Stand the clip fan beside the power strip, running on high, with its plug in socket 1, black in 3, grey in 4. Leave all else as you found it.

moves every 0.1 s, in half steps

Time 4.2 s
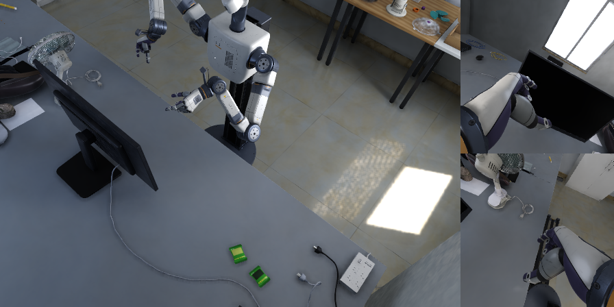C554 R414845652497593463435526571054t515500625i516593625m506544574r490540566l479539560e428763727 L461817548410541514519509598054t515500625i516407625m506456574r490460566l479461560e556868556

R545548453458516449500t500503500i500497500 L480526499495506490500t500497500i500503500
R550544447454518445500t501520500i501480500m500500498r500500498l500500498 L480528499495508490500t501480500i501520500m500500498r500500498l500500498
R550536443452520444500t500504500i500496500m500499500r500500499l500500499 L480534497495508488500t500496500i500504500m500501500r500499500l500500499
R548524441452520444500t499502500l500500501 L478538496493510485500t499498500r500500501l500500501
R544514439454522447500m500500501r500500501l500500501e488598527 L476540498493510485500m500500501r500500501l500500501
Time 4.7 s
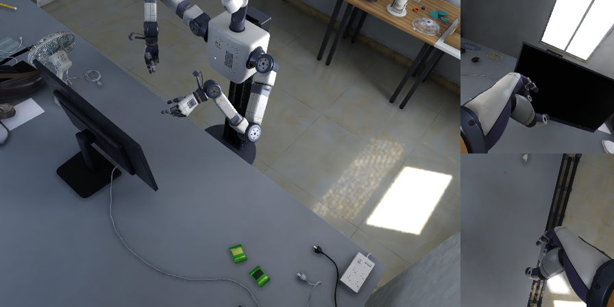C554 R427853637527565429471576559039t515509625i516584626m506543574r490540565l479539559e421787736 L456826548416551517527511596039t515491625i516416626m506457574r490460566l479461559e557868555

R541504435454524445500i499503500e492594524 L476542496493510485500i499497500
R537498434456524447500e495578512 L478542496495510486500
R531490436456526445500e499558510 L480542495495510486500
R523484437458528447500e500550504 L480544497493510485500
R515478437458530445500e498556502 L480544497493510485500
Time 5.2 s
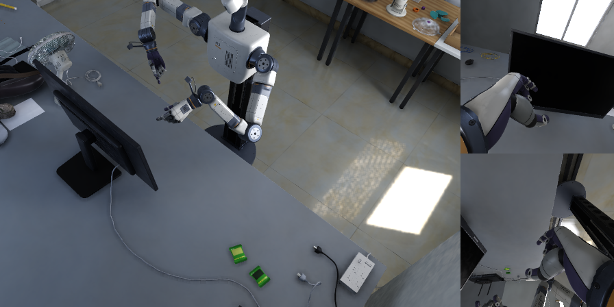C554 R435849621528520406522594527041t514508625i515586626m506544574r490540566l479539560e420805740 L451837547425562521536513592042t514492625i515414626m506456574r490460566l479461560e558867554

R508476438460530445500e500570498 L482544495493508485500
R500474442462530443500e500580494 L484544495495508488500
R494476445464532443500e506596494 L484546495495510488500
R488476449466532443500 L486548497495510488500
R481478453468532442500 L486544495495510488500
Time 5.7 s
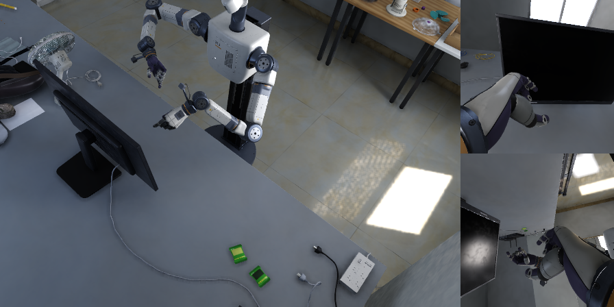C554 R433842607502482402566574488041t514508625i515586626m506544574r490540566l479539560e421826739 L447848546434571524545512588042t514492625i515414626m506456574r490460566l479461560e558866553

R475484454470534440500 L488546495495510486500
R471488456472534440500 L490546493495510488500
R471496458476532438500 L492546493495508488500
R469504460478532438500 L492548493495508488500
R469516462482532437500 L493546491495508488500e503494492
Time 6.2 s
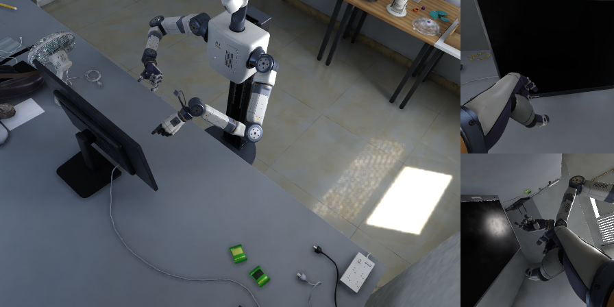C554 R424840596461473412585526454041t514508625i515586626m506544574r490540566l479539560e426850732 L445860545444579526553510584042t514492625i515414626m506456574r490460566l479461560e559866553

R471524462487532435500 L495546492495510488500
R475534462489532433500 L497546492495510488500
R481544461491530433500 L499548492495508490500
R491556459495528431500 L499548492497508490500
R501562456499526432500 L501548492497508488500
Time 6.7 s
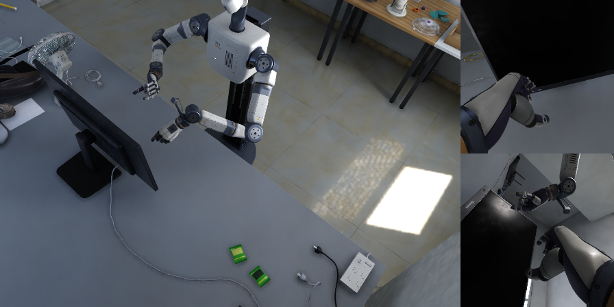C554 R418851587431499428570475433041t514508625i515586626m506544574r490540566l479539560e431864721 L445872543454585526560508579042t514492625i515414626m506456574r490460566l479461560e559865552

R515572455505522430500 L501546490497508488500
R527576454507520430500 L501546488495508490500
R543580453511516431500 L503546488495508490500
R558578452515512435500 L505546490497508490500
R569572455516508439500 L507546490497508490500
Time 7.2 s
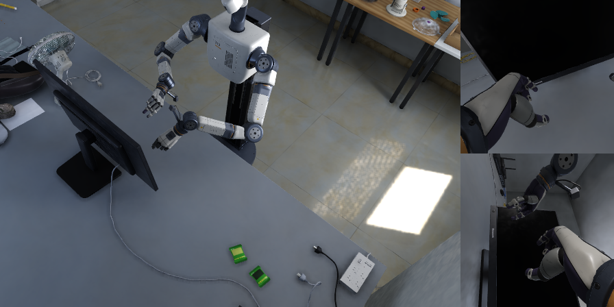C554 R428872576434546440536450422041t514508625i515586626m506544574r490540566l479539560e435875706 L446884540465590526566504575042t514492625i515414626m506456574r490460566l479461560e559865552

R577566457518506443500 L507546488497508490500
R585558462518504449500 L507544488495508490500
R593552467519500453500 L507542488497508492500
R596546469519498455500 L507534490496506494500
R594540471519496459500e526516442 L507530492498504494500
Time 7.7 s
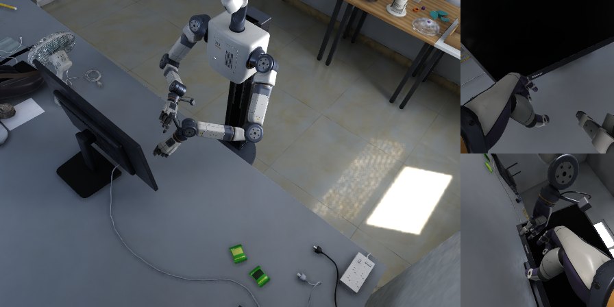C554 R451887567460578451514453413041t514508625i515586626m506544574r490540566l479539560e444883690 L448894537473593525571502570042t514492625i515414626m506456574r490460566l479461560e560865552

R580534476517496465500 L507526492496504494500
R560526480512496473500 L505524492498504494500
R533514490507498484500
L500506498
hold
hold
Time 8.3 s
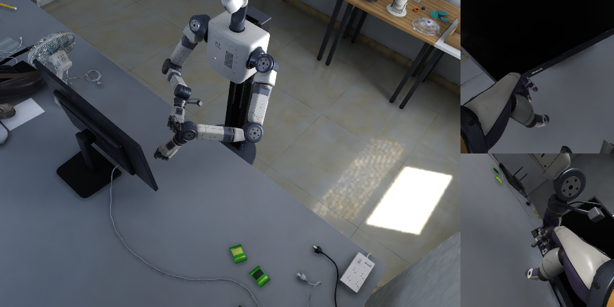C554 R462892565473586457509458410041t514508625i515586626m506544574r490540566l479539560e448885682 L449898536477594525573500569042t514492625i515414626m506456574r490460566l479461560e560865552

R498500500
hold
hold
R498500500
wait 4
B500504501
B500510502
B500517504
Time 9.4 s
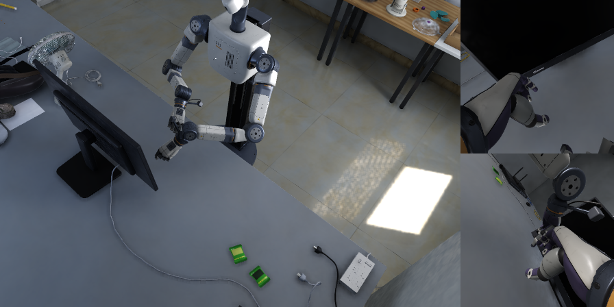C554 R464892563474586457509458410041t514508625i515586626m506544574r490540566l479539560e449885681 L451898534477594525572500569042t514492625i515414626m506456574r490460566l479461560e561865551

B500524505
B500530507
B501535508
B501541509
B501546510
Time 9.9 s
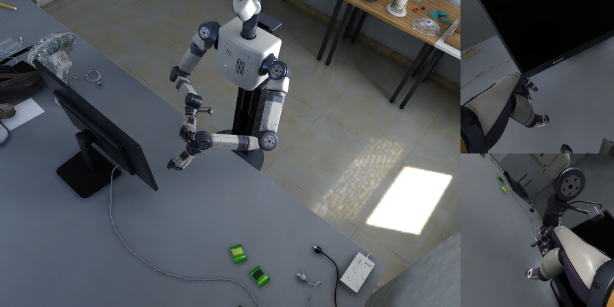C554 R481892548475586456512458410041t514508625i515586626m506544574r490540566l479539560e461885667 L469898520476594524570500571042t514492625i515414626m506456574r490460566l479461560e577865540

R502500498 B502551512
B502555513
B502560513
B504562514
B505565515
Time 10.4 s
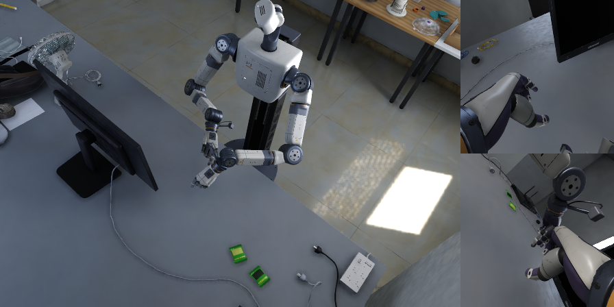C554 R511892524477586455516458411041t514508625i515586626m506544574r490540566l479539560e484885643 L500898494474594523567500575042t514492625i515414626m506456574r490460566l479461560e606865521

B505568515
B506570515
B508571516
B509573517
B509572516
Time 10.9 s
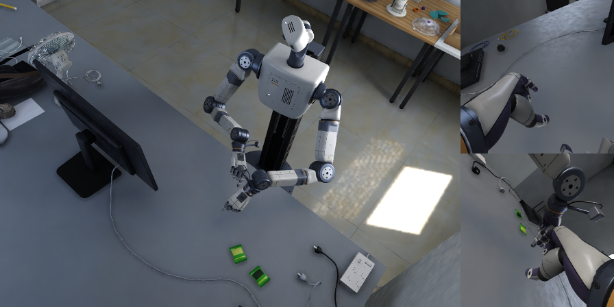C554 R547892494480586454522458412041t514508625i515586626m506544574r490540566l479539560e513885612 L538898464473594522562500579042t514492625i515414626m506456574r490460566l479461560e642865498

B510572516
B511571516
B512571516
L500500500 B512568516
B512565515
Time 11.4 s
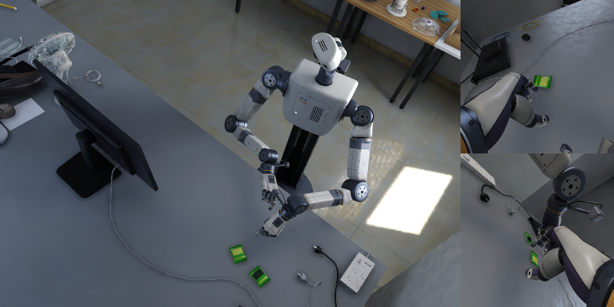C554 R583892465482586453527458413041t514508625i515586626m506544574r490540566l479539560e542885580 L576898435472594520557500582042t514492625i515414626m506456574r490460566l479461560e678865475

B512561514
B513558513
B512553512
B511550512
B511545511
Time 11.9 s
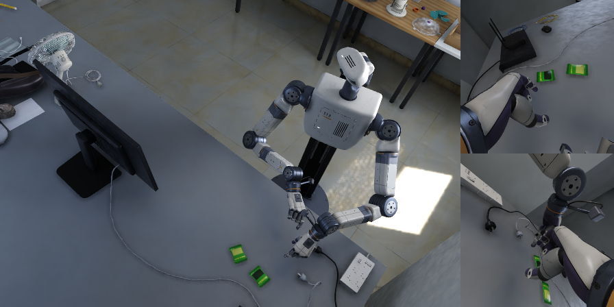C554 R612892443485586452531458415041t514508625i515586626m506544574r490540566l479539560e566885555 L606898412471594519553500585042t514492625i515414626m506456574r490460566l479461560e707865457

B511540509
B509534508
B507528507
L498498502498500500500 B506523505
L500498502 B505517503
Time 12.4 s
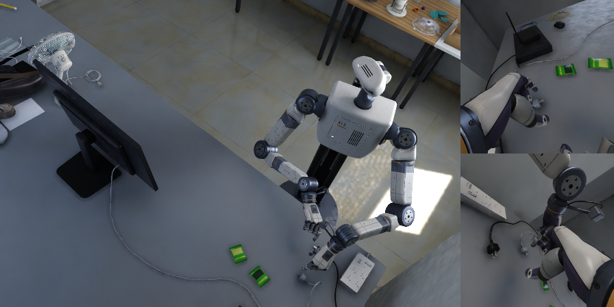C554 R628892431486586451533458416041t514508625i515586626m506544574r490540566l479539560e580885541 L623898400470594517551500586042t514492625i515414626m506456574r490460566l479461560e724865446

B504510502
B501504502
L496500502
hold
hold
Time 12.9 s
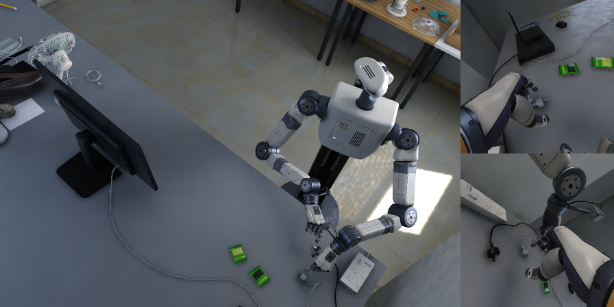C554 R629892430486586451534458416041t514508625i515586626m506544574r490540566l479539560e583885538 L624898399470594517551500586042t514492625i515414626m506456574r490460566l479461560e727865445

hold
hold
hold
hold
L491536485493506489500t500497500i500504500
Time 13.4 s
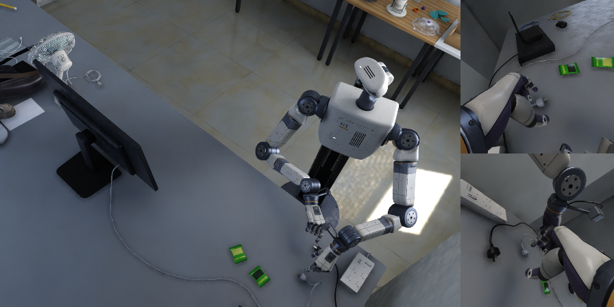C554 R629892429486586451534458416041t514508625i515586626m506544574r490540566l479539560e583885538 L624898399470594517551500586042t514492625i515414626m506456574r490460566l479461560e727865445

L484572471485512479500
L478592466484514473500i500504500
L482584469486512477500t500498500i500504500
L487566479491508485500t500498500i500505500
L495550488494504494500i500505500
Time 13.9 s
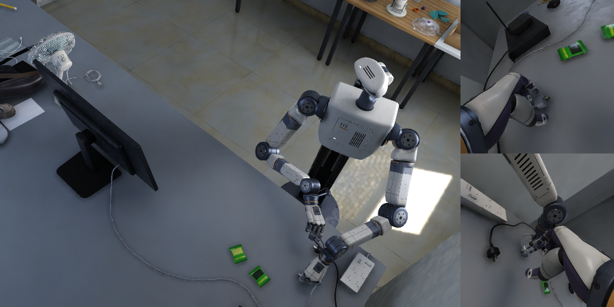C554 R629892429486586451534458416041t514508625i515586626m506544574r490540566l479539560e583885538 L621918391489599509559499581034t514488625i515422626m506456574r490460566l479461560e716865444

L498528494t501497500i500505500
Lt501497500i500506500
Lt500496500i500506500
Lt500495500i500506500
Lt500495500i500507500
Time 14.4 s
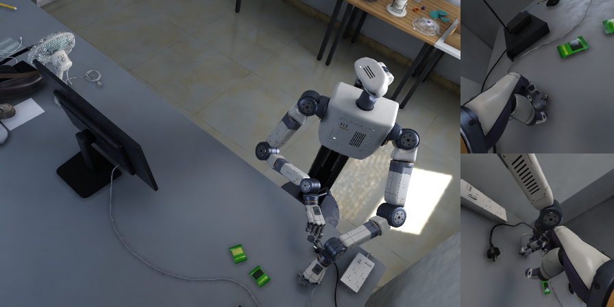C554 R629892429486586451534458416041t514508625i515586626m506544574r490540566l479539560e583885538 L621920391489599508559500581025t515483625i515430626m506456574r490460566l479461560e714866445

L500500500t500495500i500507500
Lt500494500i500507500
Lt500494499i500507499
Lt500494499
Lt500494499i501507498m500500499r500500499
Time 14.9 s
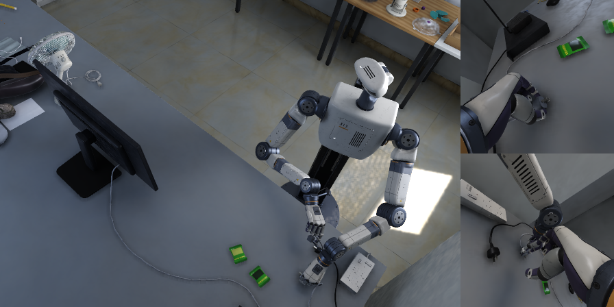C554 R629892429486586451534458416041t514508625i515586626m506544574r490540566l479539560e583885538 L621920391489599508559500581017t515478625i515436626m506456574r490460566l479461560e714866445

Lt501491498i502510497m500500497r500500497l500500497
Ll501500497
Lm500500497r500500497
Li501509498m500500497r500500497l501499498
L502502498509500513500
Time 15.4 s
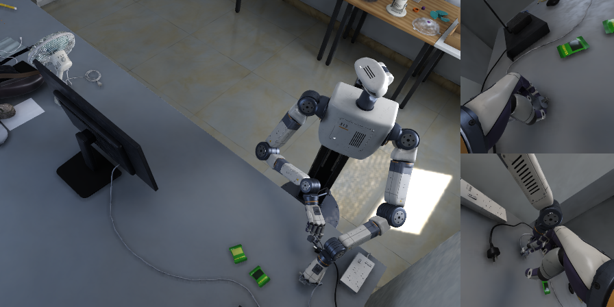C554 R629892429486586451534458416041t514508625i515586626m506544574r490540566l479539560e583885538 L621920391488599509559500581016t515477624i516437626m506456570r490460562l479460556e714866445

L504506496524500534500t500491499m500500497r500500497l500500498
L511508493537500549500m500500497r500500497l500500498
L513510493542500557500
L511512491544500557500m500500497r500499498l500499498
L511514491544500559500
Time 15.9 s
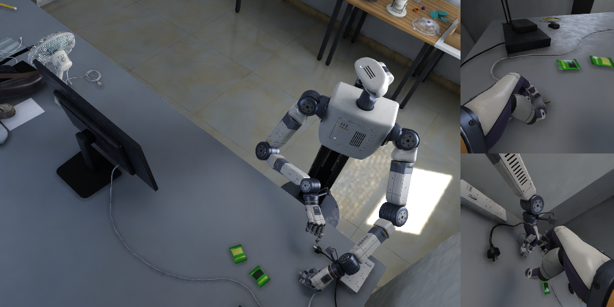C554 R629892429486586451534458416041t514508625i515586626m506544574r490540566l479539560e583885538 L621921390450579537559500580016t515478625i516437626m506456566r490459558l479460553e719869447

L506512494535500549500
L504510498520498528500t500490498i501510497r499499499
hold
hold
hold
Rt500510500i500489500 Lt501479494i503520493m500500501r500500501l500500501
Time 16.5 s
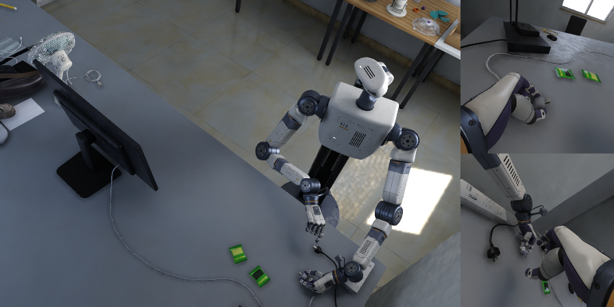C554 R629892429486586451534458416041t514508625i515586626m506544574r490540566l479539560e583885538 L621921390438565544559501581016t515477625i515437626m506456565r490458557l478459552e715871450

Lt503464487i506533484
Ri500490500 Lt506453477i510544473m500499500r500499500l501500500
Rt500509499i500493499 Lm500499498r500499499l500499499
Rt500502500i500494500 Lr500499498l500499498
Rt501503500 Lt505455478i510546472r500499498
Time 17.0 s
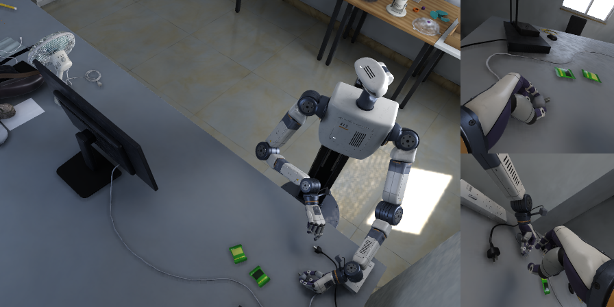C554 R629892429486586451534458416021t514521624i515572625m506543574r490540566l479539560e583885538 L622921390438565544559501581013t517473624i515436626m506455564r490458557l478458552e715871450

Rt501500500i500499500 Lt504455478m500500499
Rt501512497i501489497m500500499r500500499l500500499
Rt500503500i500499500m501500500r500501500l501500500
Rt500509498i501491498m500500499r500500499l500500499
Rt499497501i499504501m500500501r500500501l500500501 L502498504498504502500
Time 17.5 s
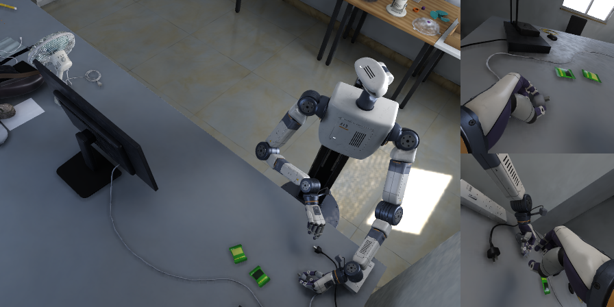C554 R629892429486586451534458416012t515527624i516566625m507543574r490540566l479539559e583885538 L622921390438565544558501581012t517471624i515433626m506455563r490457556l478458551e715871450

Rt500497501 L504484504492506499500
L508460503480512499500
L514432501466520496500
Ri500501500 L526424502454526495500
L538440505450528494500
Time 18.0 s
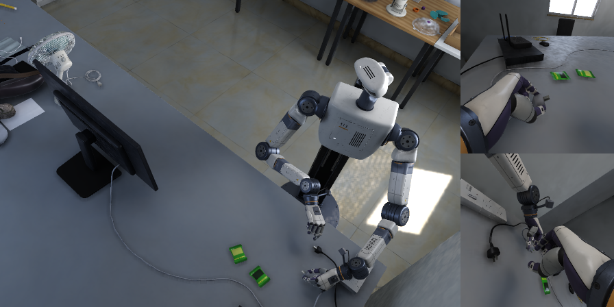C554 R629892429486586451534458416017t515524625i515568625m506543575r490540567l478539560e583885538 L625910390445575536568515572011t517470624i515433626m506455563r490457556l478458551e724870448

L548464507448530494500e562492496
L554478506448530494500
L558486506448530494500
L560490508448530492500
R502502496498502502500 L560490508448530492500
